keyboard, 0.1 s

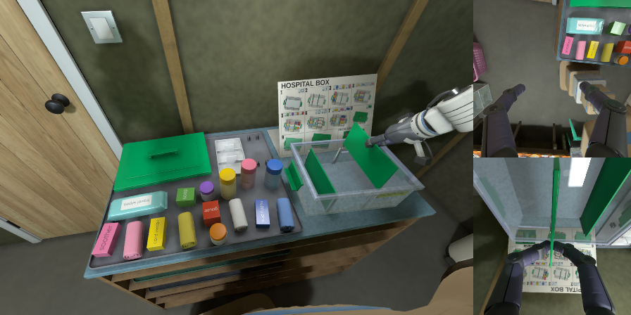R 408 394 432, -6 85 52, -99 0 -12, 0, tips 0 -8 144, 0 6 144. L -442 215 143, 0 100 0, 95 0 31, 91, tips 0 54 146, 0 -53 147. Base. Head -18 46. Camera 599, 0 72 69, 100 0 0

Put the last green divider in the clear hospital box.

R> a1 f4
